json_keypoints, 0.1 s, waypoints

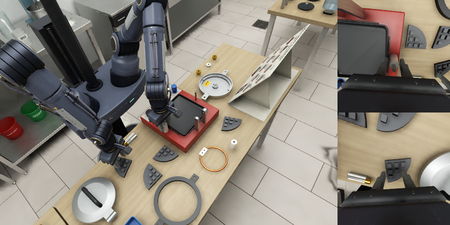R 353 -190 884, 0 1 -100, 37 -93 0, 46. L 422 35 935, 0 0 -100, -3 -100 0, 34. Base. Camera 848 -300 1692, -47 41 -78, 76 64 -12
{"right": {"points": [352.7, -191.2, 1004.3, 340.7, -159.7, 884.4, 365.1, -221.3, 884.1]}, "left": {"points": [422.9, 35.1, 1055.0, 421.7, 8.6, 935.0, 423.2, 62.2, 935.1]}, "base": [0.0, 0.0, 0.000]}

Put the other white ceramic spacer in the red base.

{"right": {"points": [351.9, -190.7, 1005.2, 339.9, -159.3, 885.3, 364.3, -220.8, 885.0]}, "left": {"points": [424.5, 35.6, 1079.6, 423.4, 9.1, 959.5, 424.9, 62.6, 959.6]}, "base": [0.8, 0.1, 0.000]}
